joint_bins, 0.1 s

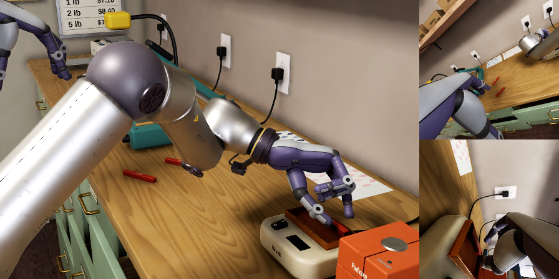R joints 20 34 97 -99 77 80, 471 -640 81, -53 -57 -63, 59 -78 20, 8, tips 16 29 137, 24 73 138, 5 36 99, -11 30 88. L joints -52 26 83 -31 54 32, 455 -89 276, 0 0 -100, -88 48 0, 106, tips 17 12 136, 28 -115 137, 5 -116 138, -18 -116 134. Camera -282 -661 492, 89 29 -36, 30 -95 -1

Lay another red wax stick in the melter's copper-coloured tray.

125 127 126 129 125 127 20 128 128 128 128 128 128 128 128 128 128 128 128 128 128 128 128 128 128 255 128 128 128 128 128 128 128 128 128 128 128 128
